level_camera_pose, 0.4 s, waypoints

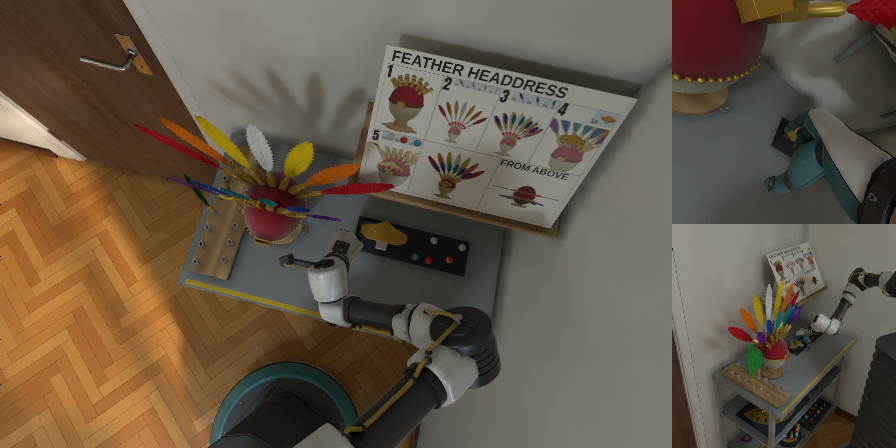R 23 1069 236, 6 100 -3, 29 1 96, 54, tips 15 -1 124, 15 93 125, 7 43 74, -10 40 66, -21 39 60. Base. Camera 1171, 1 96 28, 100 -1 0
R506767309506600497529501596054t500500500i500500500m500500500r500500500l500500500 B500500500

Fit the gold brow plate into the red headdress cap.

R506767309507600496529501596054m500500499r500500499l500501499 B479472530
